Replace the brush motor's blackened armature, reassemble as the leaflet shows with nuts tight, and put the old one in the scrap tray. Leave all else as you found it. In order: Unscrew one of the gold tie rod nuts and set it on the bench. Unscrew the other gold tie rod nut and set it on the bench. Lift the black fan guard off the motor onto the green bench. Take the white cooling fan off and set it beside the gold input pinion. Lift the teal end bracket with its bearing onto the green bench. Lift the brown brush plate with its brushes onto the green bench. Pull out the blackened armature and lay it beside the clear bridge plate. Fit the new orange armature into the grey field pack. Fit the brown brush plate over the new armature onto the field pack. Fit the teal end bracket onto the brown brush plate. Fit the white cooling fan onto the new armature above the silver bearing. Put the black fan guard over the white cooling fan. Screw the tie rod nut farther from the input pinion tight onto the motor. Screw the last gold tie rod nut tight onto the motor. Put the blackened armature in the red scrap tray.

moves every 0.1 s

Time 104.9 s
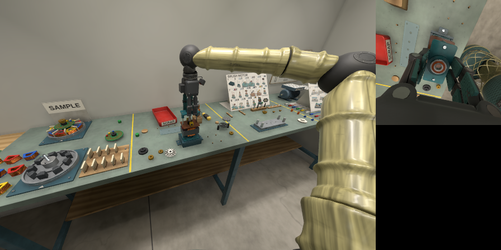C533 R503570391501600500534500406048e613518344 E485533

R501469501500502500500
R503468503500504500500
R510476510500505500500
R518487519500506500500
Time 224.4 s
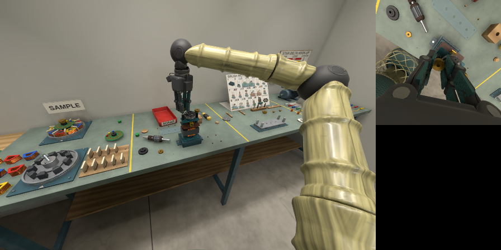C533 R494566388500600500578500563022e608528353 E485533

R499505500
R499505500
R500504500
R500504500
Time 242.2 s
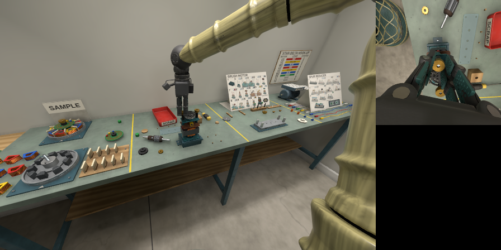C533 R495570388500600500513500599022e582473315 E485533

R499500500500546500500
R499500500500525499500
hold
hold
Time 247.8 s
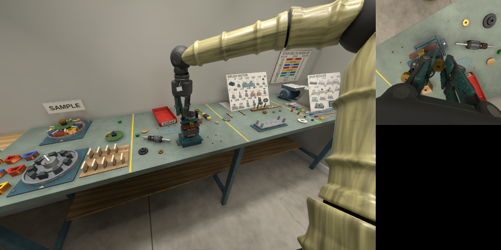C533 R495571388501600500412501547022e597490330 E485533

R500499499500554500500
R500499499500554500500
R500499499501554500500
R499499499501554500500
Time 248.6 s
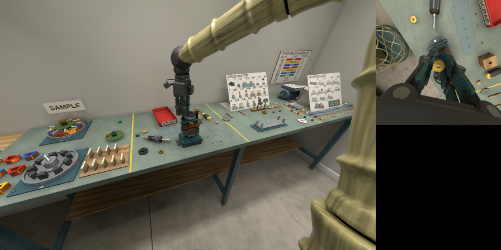C533 R495571388500600500543500590022e577470311 E485533

hold
hold
R499499499500476499512
R499499499500453499500
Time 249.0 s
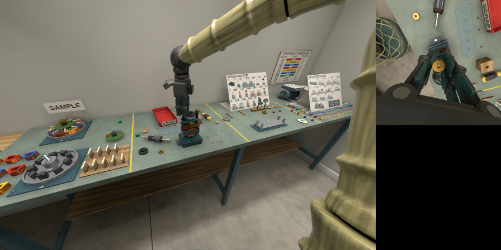C533 R495570388501600500521500598032e578471313 E485533

R500499500500446500500
R500500500500445500500
R499501500500445499500
R500501500500446499500
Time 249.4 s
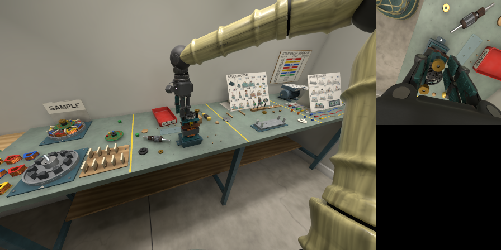C533 R494570388501600501441500581034e591481323 E485533

R500500500500446500500
R500500500500446500500
R500500500500446499500
R499500499500446499500
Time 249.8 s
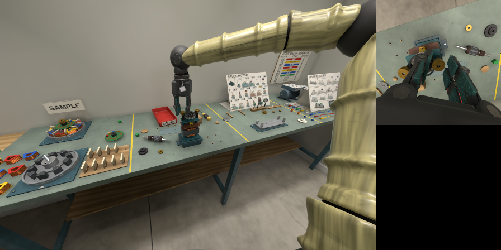C533 R495570388501600501401501511034e599492332 E485533

R499500499500446500500
R500500500499446500500
R500500500500446499500
R499500500500446499500
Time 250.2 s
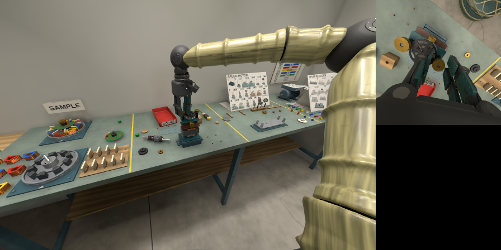C533 R494570388501600501425501434034e604502338 E485533

R499500499500446500500
R500500500500446500500e508524514
R501500500500447499500
R500500500500448499500
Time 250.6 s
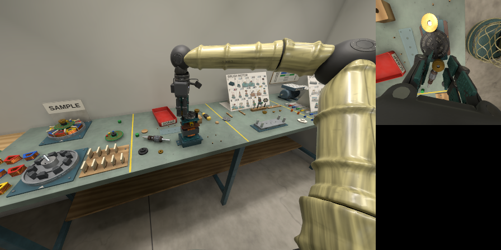C533 R494570388501600501487501401034e606512344 E485533

R499500500500448500500
R499500500499448500500
R500501500500448499500
R499501499500449499500
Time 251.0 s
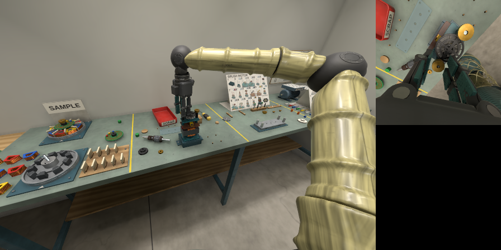C533 R494570388500600501570500428034e608519348 E485533

R499499499500448500500
R500500500500448500500
R500500500500449499500e501517509
R499500499500449499500
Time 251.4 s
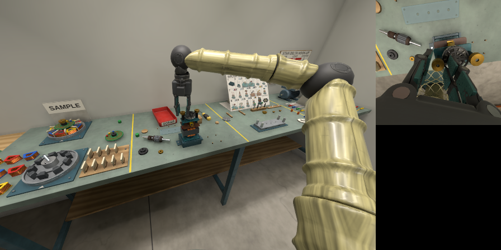C533 R494570388500600500599500489034e608526352 E485533

R499500500500460500500
R500500500500481500500
hold
hold
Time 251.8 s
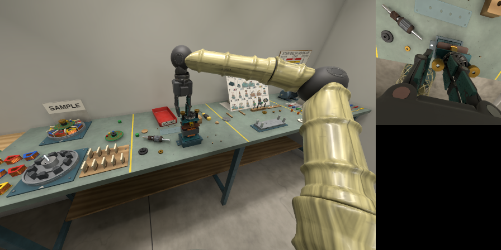C533 R494570388500600500597500526034e608529353 E485533

R499500499500521500466
R500500499500542500500
R500499499500550500500
R500499500500550500500
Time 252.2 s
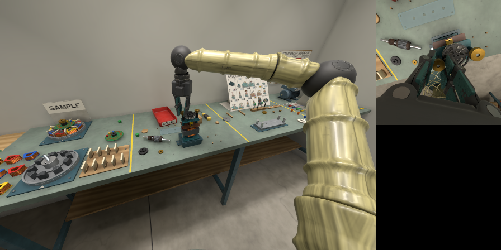C533 R494571388500600500594500466022e608524351 E485533

R500499500500550501500
R500499500500550501500e499488493
R500499500500550500500
R500499500500550500500
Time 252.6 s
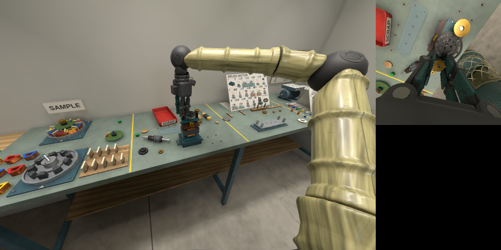C533 R494570388500600500544500410022e608518348 E485533

R500499500500550500500
R500499500500549500500
R500499500500550500500
R500499500500550500500
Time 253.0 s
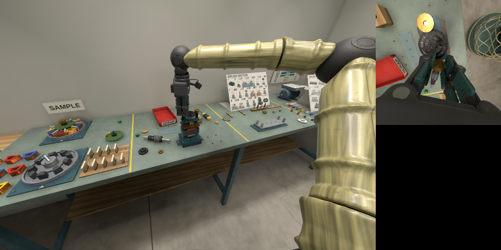C533 R494570388501600500470500405022e606511344 E485533

R500499500500550500500
R500499500500550500500e496484490
R500499500500550501500
R500499499500548501500
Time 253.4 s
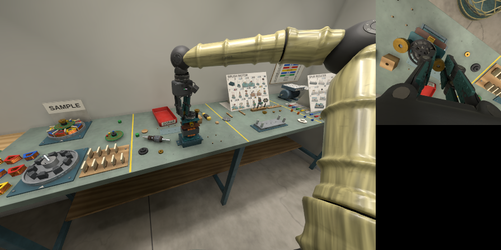C533 R494571388500600500412500452022e604503339 E485533

R500499499501539500500
R500499500500530500500
R500499500500526500500
R499499499500525500500
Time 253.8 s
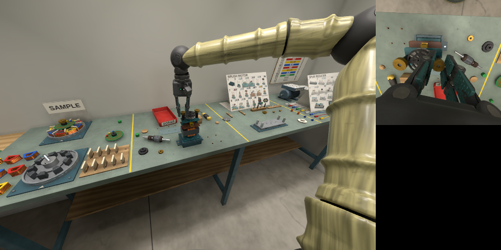C533 R495571388501600500400501492022e601497335 E485533

R499499499500525500500
R500499499500524500500
R500499499500518500500
R500499499500512500500
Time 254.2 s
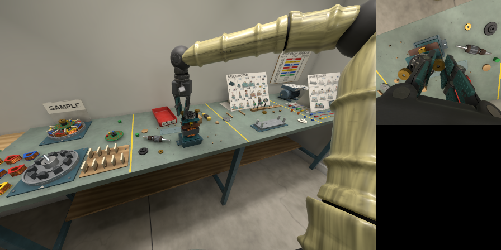C533 R495571388501600500404501527022e599493332 E485533

R500499499500509500500
R499499499500509500500
R499499499500509500500
R499499499500508500500
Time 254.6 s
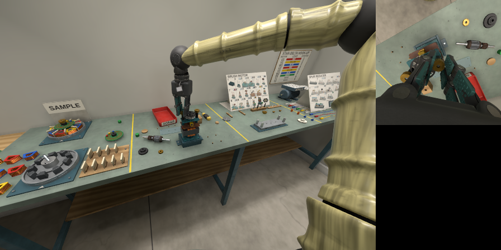C533 R495571388501600500408501539022e598491331 E485533

R500499499500508500500
R500500499500498500500
hold
hold
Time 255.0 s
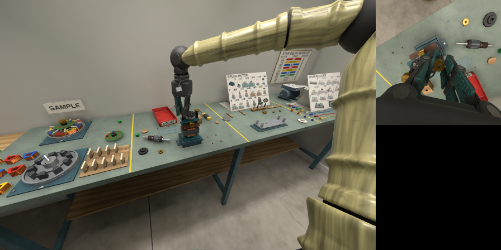C533 R495571388501600500408501540022e597491330 E485533

hold
hold
R499499500500499500540
hold
hold
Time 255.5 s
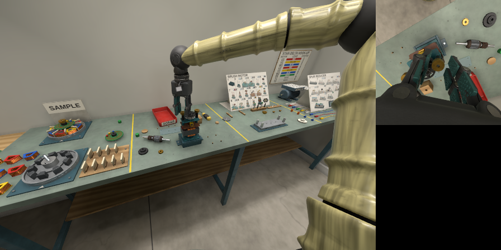C533 R494571388501600500408501539038e597491330 E485533

hold
R500500500
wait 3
R500497500500499500500
R500489500500496500500
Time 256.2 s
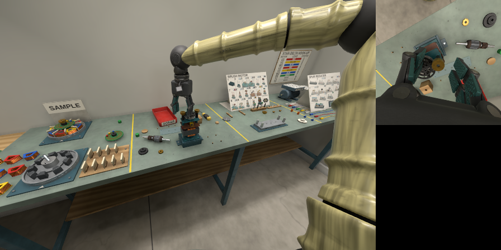C533 R495570388501600500408501538062e597491331 E485533

R498479499500491500500
R492472499500482500500
R484472500500475500500
R473485501500473500500
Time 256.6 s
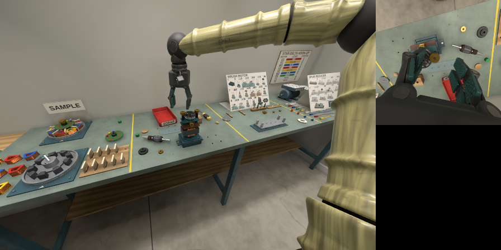C533 R491559388501600500401501514062e596491331 E485533

R465501501500471500500
R459519502500466500500
R457533502500461500500
R460543502500458500500
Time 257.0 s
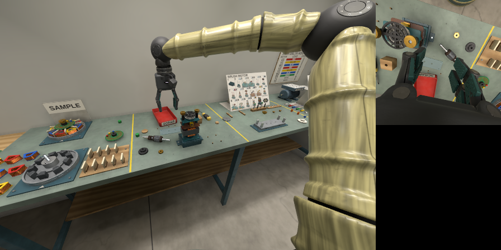C533 R474566389501600500407501462062e584496342 E485533

R466548501500458500500
R473552501500457501500
R479555501500457501500
R485557500500458500500
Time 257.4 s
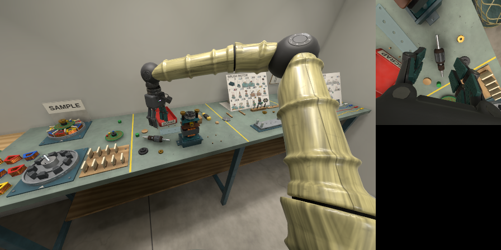C533 R462588389501600500450500414062e575510355 E485533

R491551500500463500500
R496528500500479501500
hold
R500499499
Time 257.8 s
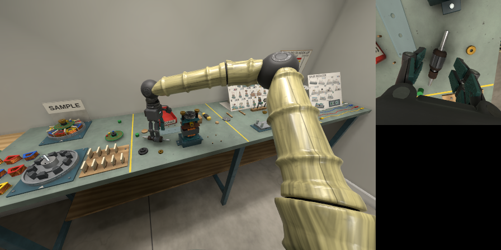C533 R459602389501600500482500402062e573519361 E485533

hold
hold
hold
R501499500
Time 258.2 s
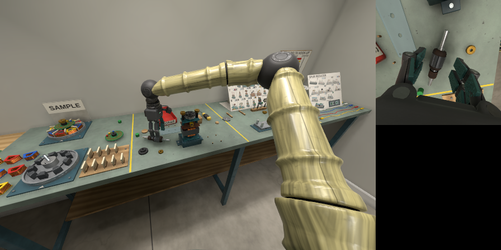C533 R459602389501600500482500402062e573519361 E485533

hold
hold
hold
R497507500
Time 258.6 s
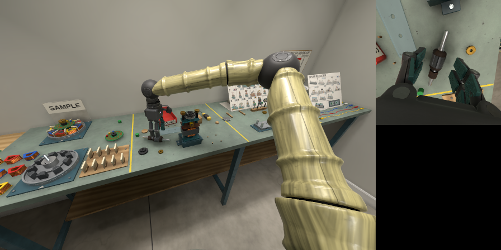C533 R460602390501600500482500402062e574519361 E485533

R495514501
R495521502
R497524501500501500500
R499522500
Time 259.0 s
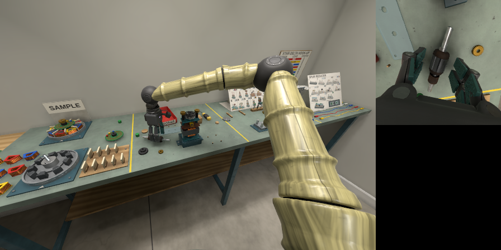C533 R458610390501600499481500402062e571523363 E485533

R500517500
R500509499
hold
hold
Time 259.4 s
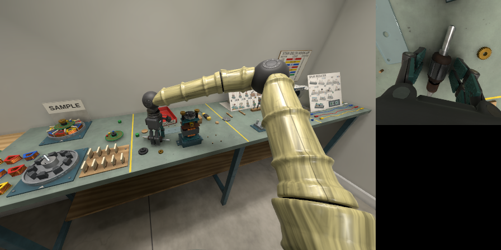C533 R458615390501600499481500402062e570525364 E485533

hold
R500500500500500500460
R500500500500500500460
R500500500500500500460
